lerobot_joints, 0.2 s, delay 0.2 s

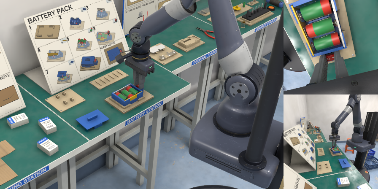R joints -4 34 101 -1 46 -72, 455 21 49, -1 -2 -100, 97 -24 -1, 17. Torso joints 455. Camera -287 1306 1081, 40 -70 -59, -85 -53 6
{"j1.pos": -3.6, "j2.pos": 33.8, "j3.pos": 100.5, "j4.pos": -1.4, "j5.pos": 46.3, "j6.pos": -71.7, "grip.pos": 15, "t1.pos": 454.8}

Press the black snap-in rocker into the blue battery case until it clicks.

{"j1.pos": -3.5, "j2.pos": 34.2, "j3.pos": 100.8, "j4.pos": -0.9, "j5.pos": 45.6, "j6.pos": -72.1, "grip.pos": 29, "t1.pos": 455.0}
